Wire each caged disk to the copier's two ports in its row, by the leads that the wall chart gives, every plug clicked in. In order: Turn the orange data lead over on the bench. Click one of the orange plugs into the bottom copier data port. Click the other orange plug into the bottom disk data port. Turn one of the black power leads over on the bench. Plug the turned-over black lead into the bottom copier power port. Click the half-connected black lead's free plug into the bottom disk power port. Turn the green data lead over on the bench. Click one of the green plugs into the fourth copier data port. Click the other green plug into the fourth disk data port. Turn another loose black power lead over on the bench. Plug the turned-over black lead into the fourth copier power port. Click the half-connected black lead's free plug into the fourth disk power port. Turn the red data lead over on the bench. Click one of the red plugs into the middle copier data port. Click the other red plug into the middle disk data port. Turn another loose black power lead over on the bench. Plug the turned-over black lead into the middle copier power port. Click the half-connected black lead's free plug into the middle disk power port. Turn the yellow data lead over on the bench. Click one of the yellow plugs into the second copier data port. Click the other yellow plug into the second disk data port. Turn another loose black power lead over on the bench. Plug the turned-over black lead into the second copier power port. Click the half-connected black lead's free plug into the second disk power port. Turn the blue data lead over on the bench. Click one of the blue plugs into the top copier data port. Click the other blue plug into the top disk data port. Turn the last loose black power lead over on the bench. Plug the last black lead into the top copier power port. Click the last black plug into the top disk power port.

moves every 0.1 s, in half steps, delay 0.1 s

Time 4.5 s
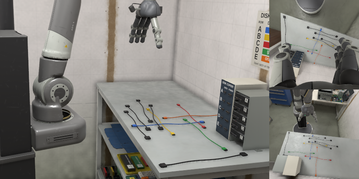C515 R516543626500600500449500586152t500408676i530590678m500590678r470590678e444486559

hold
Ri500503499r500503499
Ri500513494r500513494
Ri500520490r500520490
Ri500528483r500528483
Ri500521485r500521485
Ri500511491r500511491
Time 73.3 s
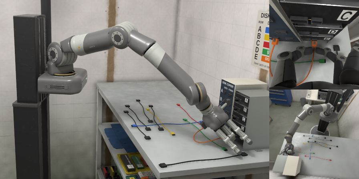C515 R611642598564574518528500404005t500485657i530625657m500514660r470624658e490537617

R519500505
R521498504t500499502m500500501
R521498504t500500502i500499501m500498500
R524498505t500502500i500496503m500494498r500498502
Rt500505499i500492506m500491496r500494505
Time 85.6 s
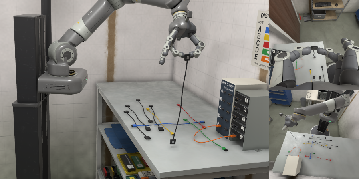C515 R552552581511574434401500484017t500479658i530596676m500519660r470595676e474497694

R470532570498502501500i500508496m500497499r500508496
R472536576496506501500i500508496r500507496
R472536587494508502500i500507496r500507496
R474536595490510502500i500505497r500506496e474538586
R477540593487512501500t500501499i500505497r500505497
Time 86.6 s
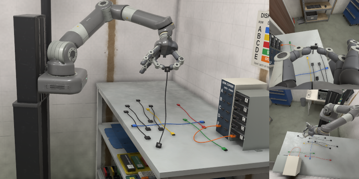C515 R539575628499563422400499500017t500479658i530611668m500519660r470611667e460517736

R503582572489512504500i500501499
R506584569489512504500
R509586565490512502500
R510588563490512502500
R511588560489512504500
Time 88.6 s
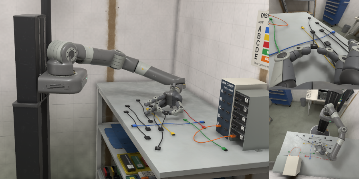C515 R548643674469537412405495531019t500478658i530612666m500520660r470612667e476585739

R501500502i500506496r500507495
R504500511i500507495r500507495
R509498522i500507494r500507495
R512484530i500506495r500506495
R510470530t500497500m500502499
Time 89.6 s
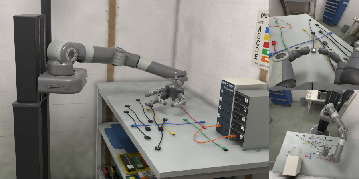C515 R551634683469538413405495531025t500474657i530625657m500523660r470622660e478581739

hold
hold
R499500498506500500500
R499500496516500496500
R497500493527500491500
R496500491537502489500
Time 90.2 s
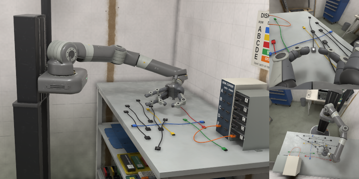C515 R551635682470545416405494530026t500474657i530625657m500523660r470622660e477578740

R496502489547502488500
R495502487550500486500
R492502486552500485500
R495502487552502485500
R496502484552502485500
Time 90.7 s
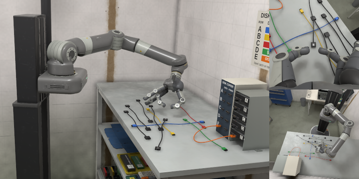C515 R550637679478583449405492529026t500474657i530624657m500523660r470622660e474552742

R493502483552502485500
R493504483552502485500
R493506483553502487500
R493506483553502487500
R495506483553502487500
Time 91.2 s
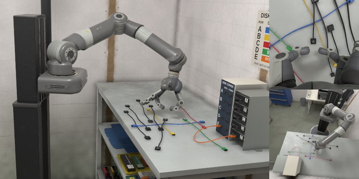C515 R548639676489599496404490526026t500474657i530624657m500523660r470622660e480529726

R493506483552502490500
R493508481552500490500
R495508483554500489500
R493508483554502489500
R494510485549502489500
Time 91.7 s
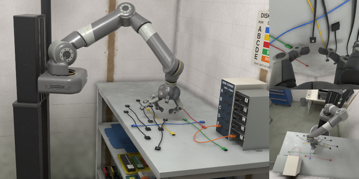C515 R547641672499590544403489522026t500474657i530624657m500523660r470622660e492518697

R495508487544502491500
R496506491532502494500
R497504493522500495500
hold
R499502498504500500500
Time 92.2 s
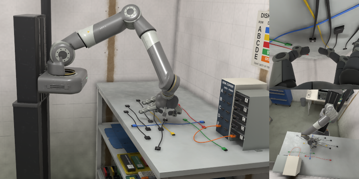C515 R546642671505575566403489520026t500474657i530624657m500523660r470622660e497521679

hold
hold
hold
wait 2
R501510502498500501500
R501520502496500501500
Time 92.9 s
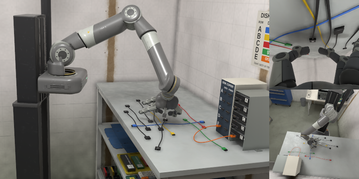C515 R546642671505575566403489520026t500474657i530624657m500523660r470622660e498522679

R501528504496498500500
R501530502496498500500
R500526500
R502516499
R502508499
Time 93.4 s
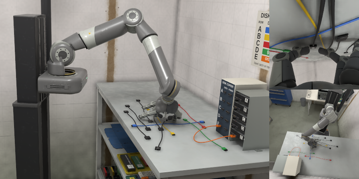C515 R547649671504577564402489519026t500474657i530624657m500523660r470622660e500526680

hold
hold
Rt500505500m500496500r500503497
Rm500495500
Rt500505500m500495500
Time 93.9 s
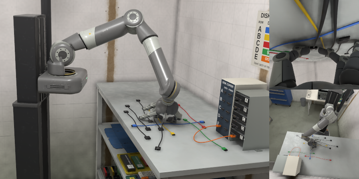C515 R547650671504577564402489519020t500477657i530624657m500520660r470621660e500526680

Rt500503500m500495500
Rt500499501m500498500
Rt500501499i500498502m500495497r500503498
Rt500504497i500493506m500490494r500499501
Rt500508495i500493506m500486492r500494504
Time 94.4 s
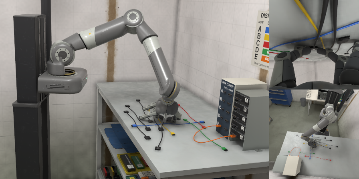C515 R547650671504577564402489519017t500478658i530622659m500518660r470622660e500526680

Ri500492506r500492506
Rt500509496i500492506m500485493r500492506
R500500500i500492506r500492505
Rt500509495i500492506r500492505
Rr500492505
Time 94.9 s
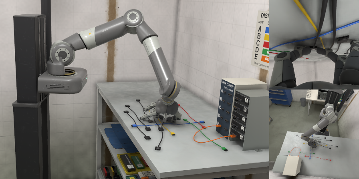C515 R547650671503577564403488519016t500478658i530617663m500517660r470610668e500526680

R500500500i500492506r500492505
R502494499r500492505e497498508
R503484497499502498500i500492505r500493504
R512470493499506498500i500492505
R523456488501510497500i500492505
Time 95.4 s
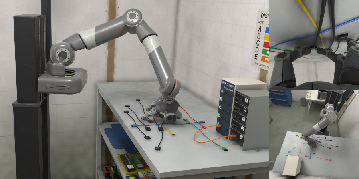C515 R548646670505577563403489521016t500478658i530608669m500517661r470599675e499524681

R539452478500518496500i500492505
R554456469500526496500i500492505r500499500
R568466460500532496500
R572478449500534496500
R574484442499536496500i500499500r500498501
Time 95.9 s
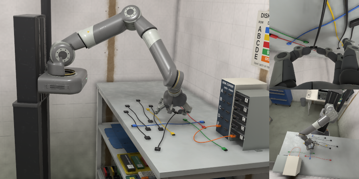C515 R564636661523577560411492545016t500478658i530599675m500517661r470597675e498522679

R571486437499538496500
R566488433498538494500
R561490428498538494500i500498501r500499500
R557492423498540494500
R552496421498540494500e512526497
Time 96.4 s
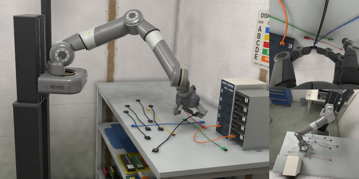C515 R581633644542576549429494570016t500478658i530598675m500517661r470595676e500527676

R546500421496538495500
R541508425496538495500
R538516433496538495500
R538522446497536497500
R540524466497530497500
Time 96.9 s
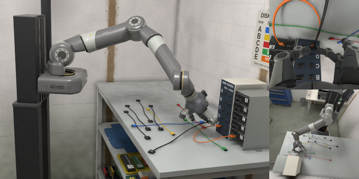C515 R595635622559576527461497592016t500478658i530596676m500517661r470595676e504536675

R538522482495524498500
R535518495495514498500
R529514503497508499500e506526510
R521510504e506522509
R512504504
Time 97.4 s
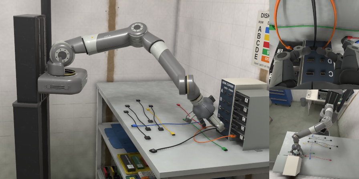C515 R604640620563576519472499596016t500478658i530596676m500517661r470595676e506543677

R505502502
hold
hold
hold
R499498498
R501500497501498502500
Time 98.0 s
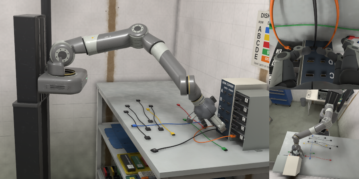C515 R605640620563576518472500596016t500478658i530596676m500517661r470595676e506544677

R504500494504496505500
R506500493505496507500
R503500492503496507500
R504500494502496506500
R502500495504496505500
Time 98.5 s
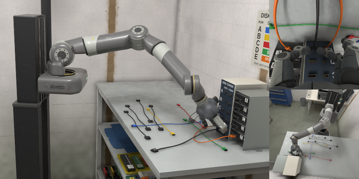C515 R606640619558578523469496595016t500478658i530596676m500517661r470595676e507546672

R502500495
R501500497501500502500
hold
hold
hold
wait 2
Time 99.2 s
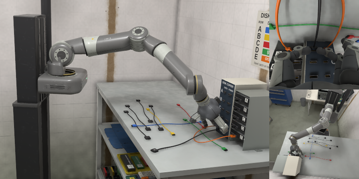C515 R606640618556579524468494595016t500478658i530596676m500517661r470597675e508546670

hold
hold
R499498498
R499498498502500499500
hold
hold
R500498500
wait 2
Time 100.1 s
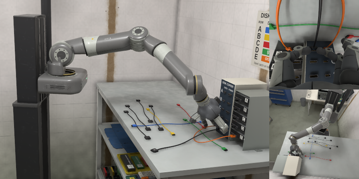C515 R606640618557579525468493594016t500478658i530596676m500517661r470597675e508546670

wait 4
R502500499
R503500501500502500500
R503500501498502501500
R505498502499502503500
R505500502
R506502500
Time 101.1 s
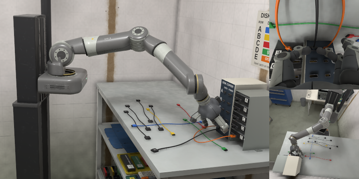C515 R606639619556579524468494595016t500478658i530596676m500517661r470597675e508546670

R506500500
R506500500
R504500500
R504500500
hold
hold
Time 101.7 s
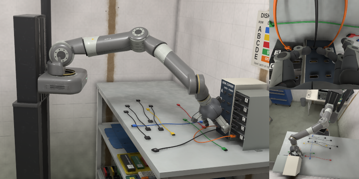C515 R607640619556579524468494595016t500478658i530596676m500517661r470599674e508547670

hold
Rt500507497i500499500m500491496r500497502
Rt500502499i500499500m500498499r500499500
Rt500499500i500501500m500501500r500499500
Rt500497500i500501500m500502500r500499500
hold
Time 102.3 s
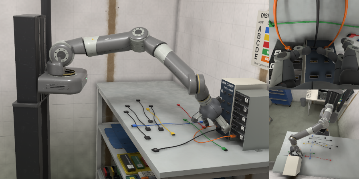C515 R608640619556579524468494595017t500478658i530597676m500518661r470601673e508547670

Rt500499500
R498500501500502500500
R491500499498504494500r500498502
R486500497496506489500r500497502
R483500494495506487500
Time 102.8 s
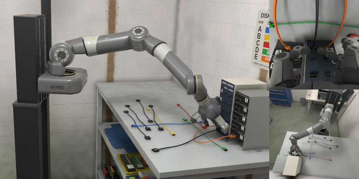C515 R606640618560577521470497595020t500476658i530597676m500519661r470600674e507545673

R483502496496504489500t500506500i500528481m500495499r500525483
R490504497
R497504499
R500508500t500499500
R500510500t500503498i500499501m500492496r500499501
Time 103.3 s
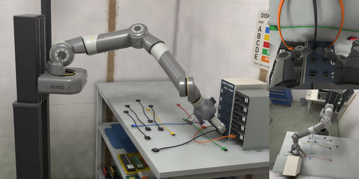C515 R604641618564574519472500596010t500481658i530624658m500515660r470624657e507543675

R500508500t500502500i500501499m500499500r500501499
Rt500504498i500498502m500493497r500499501
Rt500501501i500500499m500503502
R503500501i500501499r500501498
R508500503t500500501i500502498m500505503
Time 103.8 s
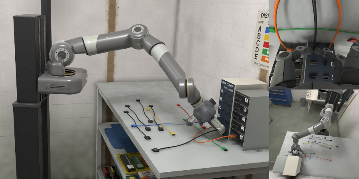C515 R604642618564575519472500596005t500484658i530621660m500512659r470623659e507544674

R510500504m500504502r500502498
R513500506i500505496r500503497
R516500507r500503497
R518500508i500502498r500505496
R521500509t500498502r500503497
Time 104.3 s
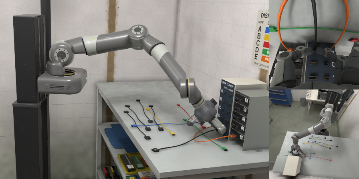C515 R605642617564575518472500596007t500485656i530625657m500515660r470620661e507545674

R524500512r500505496
R527500513t500500501i500498502m500497499r500503497
R529500514t500503499i500494505m500492497r500499500
R529498514t500506498i500493506m500487494r500495504
R529496518t500506498i500493506m500487494r500493505
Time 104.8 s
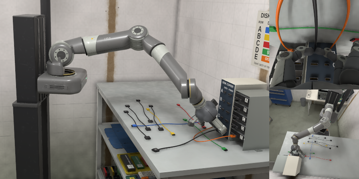C515 R606642617564575518472500596002t500488654i530620661m500513657r470616664e507546673

R525496518i500492506m500489495r500495504
R521494515t500503500i500492506m500491497r500497502
R513494512t500502501i500492506m500492498r500499501e501506508
R502492510i500492505m500493498
R493488505t500501501m500494498
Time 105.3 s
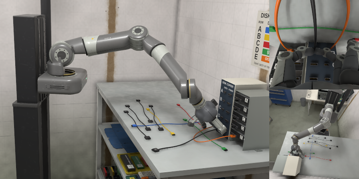C515 R606642618564574518472500596000t500488655i530609669m500511658r470609669e507545674

R487482501t500497501i500502498m500500499r500505497
R484478498500500500500t500490503i500513491m500509501r500508494
R483480494t500488501i500518486m500514502r500514489
R490490496i500513490m500512503
R497498497i500507494
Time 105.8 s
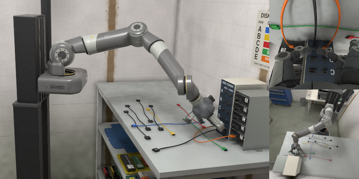C515 R602638617564574519472500596021t500477658i530622659m500521659r470620661e506541675

Rt500497500r500505496
Rr500503497
R499500503i500502498
hold
R498496501
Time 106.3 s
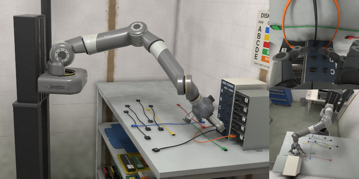C515 R602638617564574519472500596025t500474657i530623659m500523660r470624657e506541675

R492488497
R483480494500498504500
R469468487498496512500
R453464480495494519500
R439466471492492529500
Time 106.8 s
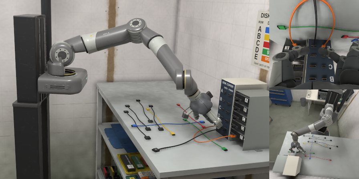C515 R597632615560578519470500596026t500474658i530623659m500523660r470625657e505537675

R429474464490490539500e497490493
R424482457488488546500e502504488
R422490456486486551500
R421494454484486552500
R421500454483486550500
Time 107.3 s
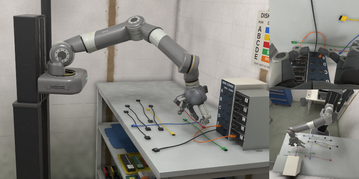C515 R573627603519597512460497591026t500474658i530623659m500523660r470625657e504534673

R421504454483486550500
R422508456482486551500
R425512459480486551500
R429518462479486549500
R433522462478486548500
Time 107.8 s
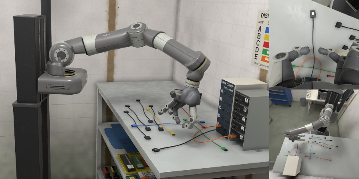C515 R551629591474596493450493586026t500474658i530623659m500523660r470625657e507544670

R437526467478486548500
R445534470479488543500
R453538474480490536500
R459540480485492528500
R468536485490494519500
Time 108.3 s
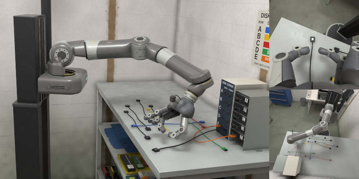C515 R536638583445579473444489582026t500474658i530623659m500523660r470625657e510560672

R478526489494496511500
R489518494
R495508498498500501500
R497502499
hold
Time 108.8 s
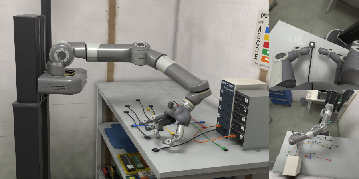C515 R533642581441575470444489582026t500474658i530623659m500523660r470625657e510565673

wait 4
Re500510504
Re502528510
hold
hold
hold
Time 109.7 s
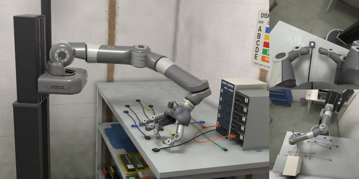C515 R533642581441575470444489582026t500474658i530623659m500523660r470625657e510568674

Re497560510
hold
hold
R499498498500500500500
R497500499
